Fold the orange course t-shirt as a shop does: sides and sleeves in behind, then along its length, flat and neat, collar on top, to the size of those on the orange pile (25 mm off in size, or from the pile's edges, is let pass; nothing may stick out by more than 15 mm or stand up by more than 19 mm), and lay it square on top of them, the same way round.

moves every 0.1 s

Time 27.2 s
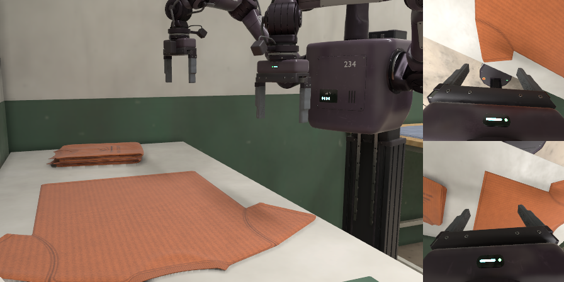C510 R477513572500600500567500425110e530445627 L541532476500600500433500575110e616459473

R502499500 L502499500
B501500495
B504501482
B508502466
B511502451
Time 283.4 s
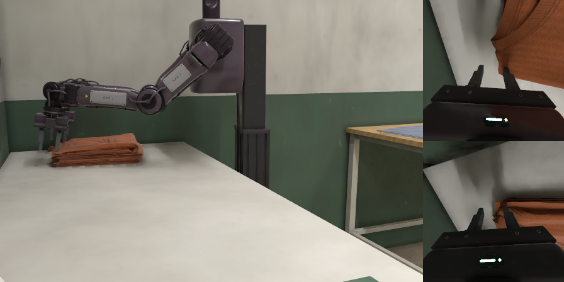C510 R338576675483598496596517524047e435529702 L352576616483599496596517523048e451529607

R497498499 L497498499499500503500
R498498499500500502503 L498498499
R499498499500500502500 L499498499500500502500
R499499500500500502500 L499499499
L500499499
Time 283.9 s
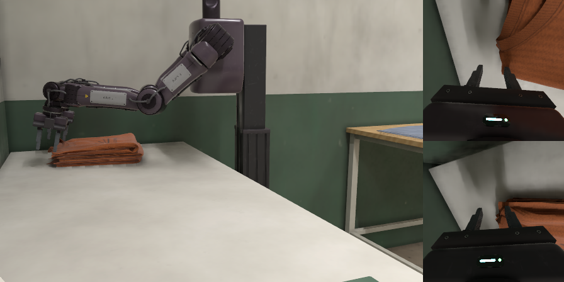C510 R336575675480598495595521523050e435529702 L350575616480598495595520523048e451529606

R501499500 L501499500500500501505
hold
hold
hold
L502499499500500500505
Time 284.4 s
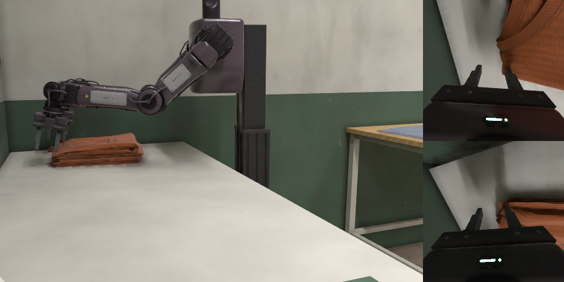C510 R336575675480598495595521523050e435529702 L350575616479598495595521523053e451530606

L502499499500500500497
hold
hold
L501499500
hold
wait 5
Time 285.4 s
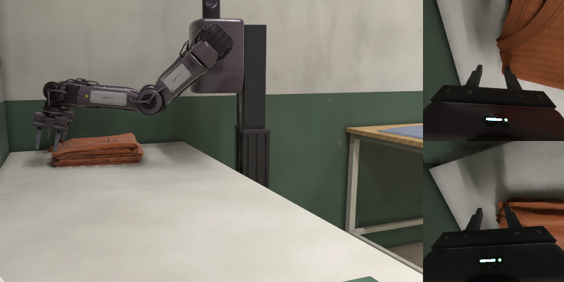C510 R336575675480598495595521524050e435529702 L350575616479598495595521523050e451530606

Le494493494
hold
Le492491493
Le490489492
Le489487493
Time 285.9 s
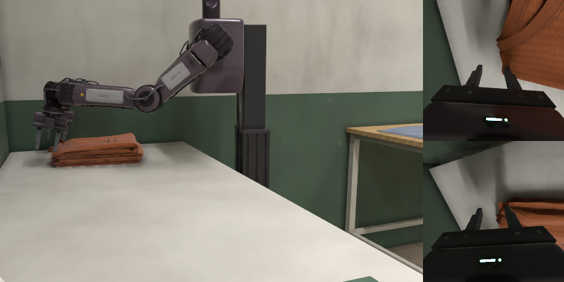C510 R336575675480598495595521523050e435529702 L350575616479598495595521523050e449527603

Le489486493
Le488485493
L502499500e488483493
Le488481493
Le487480494
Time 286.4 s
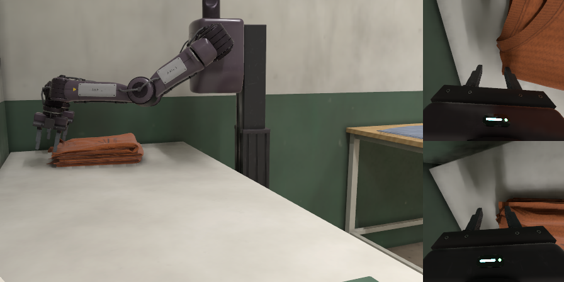C510 R336575675480598495595521523050e435529702 L350575616479598495595521523050e445521599

Le487479494
Le488478495
Le489477497
Le489477499
Le489476500
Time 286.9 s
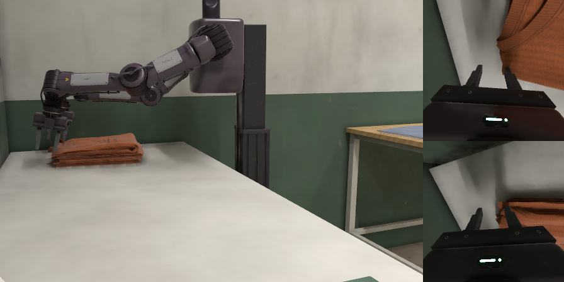C510 R336575675480598495595521524050e435529702 L350575616479598495595521523050e440511595

Le491479502
L502498500e492480504
Le492480506
Le493482508
Le494484509
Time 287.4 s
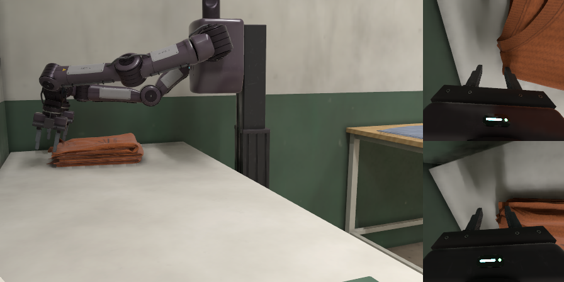C510 R336575675480598495595521523050e435529702 L350575616479598495595521524050e436502595

R501498500 L503498500e494482510
R502494499 L503495500
R502491500 L502489499500500500500
R503489500 L505489500
R503486500 L505486500
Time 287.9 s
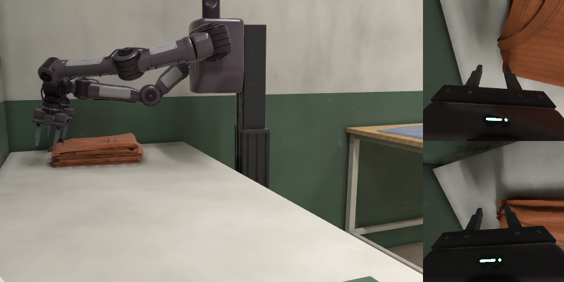C510 R337572675480598495595521523050e435529702 L350571616480598495595521523050e435497595

R504485501 L506485500
R505483501 L507484501500500499500
R507482501500500499500 L509482502
R509481502 L510480503
R511481502500500499500 L512480503e498483492
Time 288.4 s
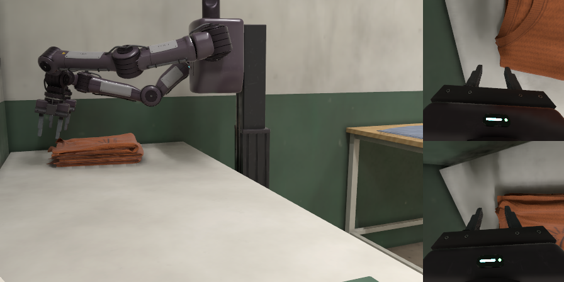C510 R340562676481598495595520523050e436529701 L353562617480598495595520523050e435495592

R514482502500500498500 L515482503501500499500e497471488
R515483503 L518484501501500498500e498470487
R516485504501500499500 L519486501500500497500e501476490
R516488504501500498500 L519488502e501482492
R517490504 L518489503e501487492
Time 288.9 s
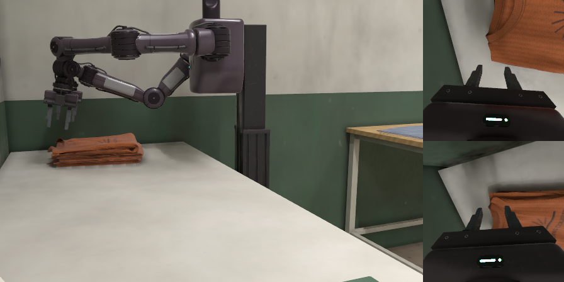C510 R347554678484599496596517523050e439532700 L362555618483598495596518523050e435482583

R518491504 L519491503501500498500e502489491
R518491504500500499500e502504499 L520491503e503488491
R519492504e506506502 L520492503e503489492
R519493504500500499500 L519493503500500499500e503489493
R519495505501500499500 L519495503e503490494
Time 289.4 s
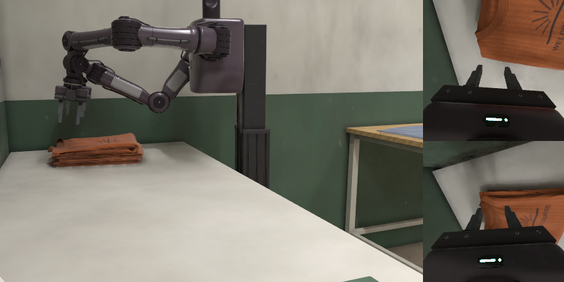C510 R357550680485599496596516524050e444537700 L372550620485599496596516524050e437476576

R517496504 L518495503500500499500e503489495
R516497504500500499500 L516497502e503492495
R514498503500500499500 L514497503e502493497
R511499503e504503505 L512499502500500499500e501496498
R508501502e502503508 L510499501e501497499
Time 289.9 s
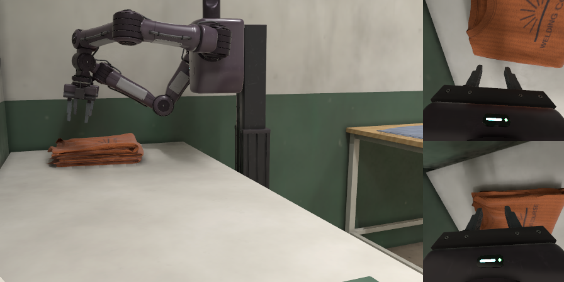C510 R364549682486599496596515524050e448541701 L379549621486599496596515524050e439471572

Re500501505
R502500500 L502499501
hold
hold
hold
R500502499500500500510 L500503500500500500510
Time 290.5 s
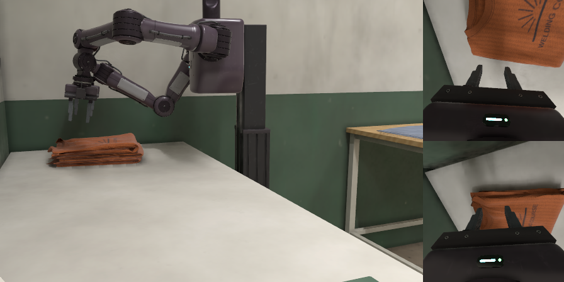C510 R365550682486599497596514524050e449541703 L380549621486599496596514524050e440470572

R498504497 L497506500e498499505
R496506496500500501500 L496508501e498497506
R496508495 L495508501e497498508
R496510495500500501500 L495509501e497499508
R495509494499500501500 L495509500e496501509
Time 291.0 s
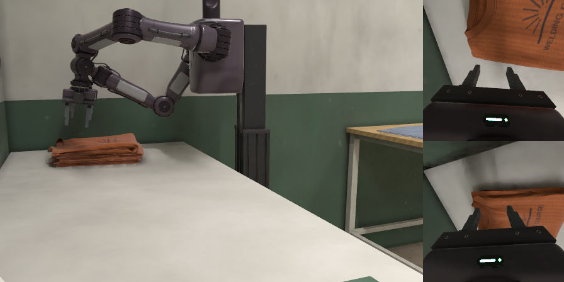C510 R362554679485599497596515524060e449541702 L377554621486599496596514524060e439469575

R494510494499500502500 L495510501e496503509
R493511494 L494511501e496502510
R493511493500500499500 L494511501501501499500e495500513
R492511492501500498500 L492511501501500498500e495500515
R492512491501500497500 L492513501501500498500e494504517
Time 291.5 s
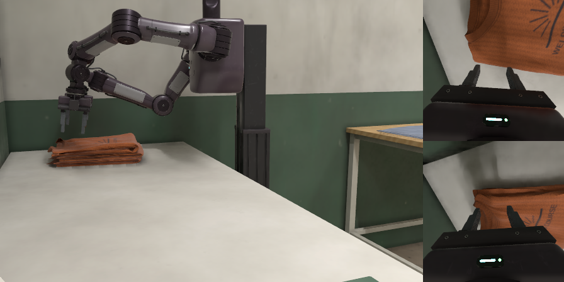C510 R358560675486599497596515524060e447540702 L373561622488599497596512524060e437469580

R491513491501500496500 L492513500501500497500
R491513490501500496500 L492513500501500497500
R493514491501500496500 L493514501500500497500
R496514494501500496500 L496514501500500497500
R499513498500500497500 L499513501501500498500
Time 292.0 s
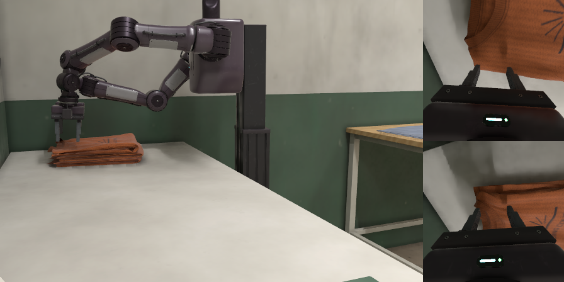C510 R353569670494600499597506524060e441534699 L368569622495600498597506524060e434474589

R500514499500500498500 L501515500501500498500
R501514499501500498500 L502515500
R502512500 L502513500500500499500
R501510501500500499500 L501510499500500499500
R501507503 L502506499500500499500
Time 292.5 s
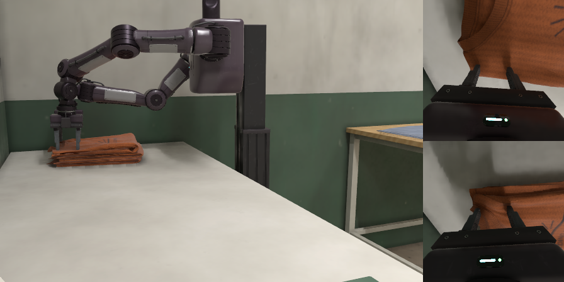C510 R353576670498600500597502524060e440533699 L368576622498600499597502524060e433480593

R501503503 L502503499
R501502504 L502501498
R500501505 L503501498
R500501506 L503501498
R500501506 L502501498
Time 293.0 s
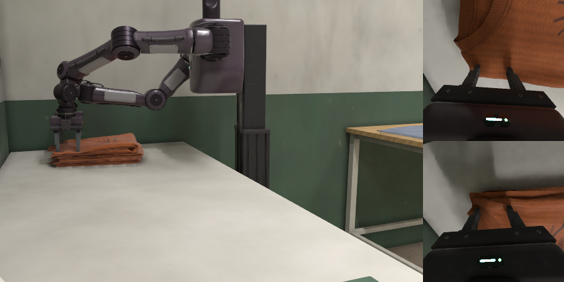C510 R352578673498600499597502524060e440534699 L368578621498600499597502524060e433481593

R500501505 L502501497
R500501504 L503502497
R501501503
R501502502 L502502499
R501503501 L502503499
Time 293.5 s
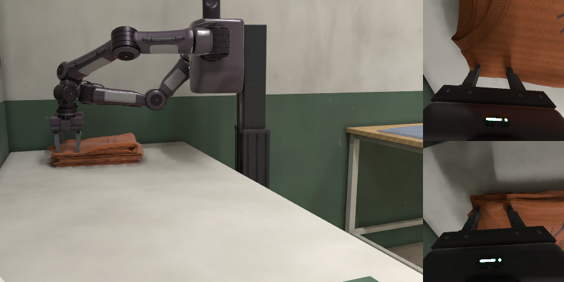C510 R352578674498600499597502524060e440534700 L368578621498600500597502524060e433481592

R501503501 L502504499
R501504501 L502505499
R501505501 L502505499
R501505501 L502505499
R501504501
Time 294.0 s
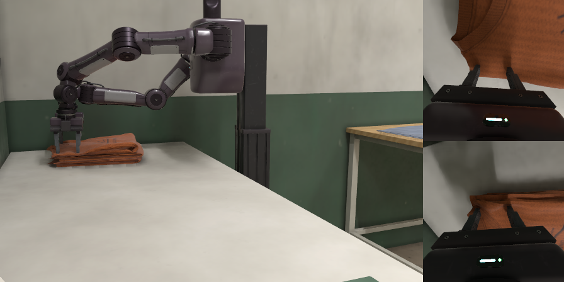C510 R352579674498600499597502524060e440533700 L368579621498600500597502524060e433482593

R501500502 L502500499
R501494502 L502495499
R501487501 L502489499
R502482500 L502483499
R504481500500500502500 L503481500500500502500
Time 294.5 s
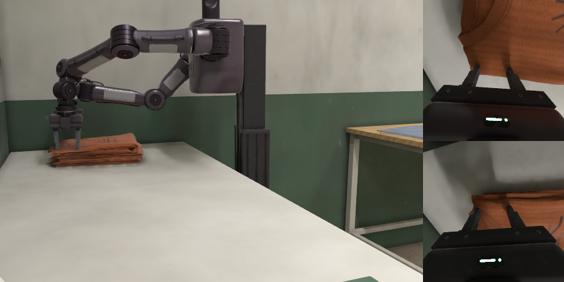C510 R352574674498600499597502524060e440533700 L368575621498600499597502524060e433479591

R506483500499500503500 L506483501500500503500
R509486501499500504500 L509485502499500503500
R512487500499500504500 L512487504499500503500
R515490501500500504500 L514489504499500503500
R516492501500500503500 L514492504499500503500
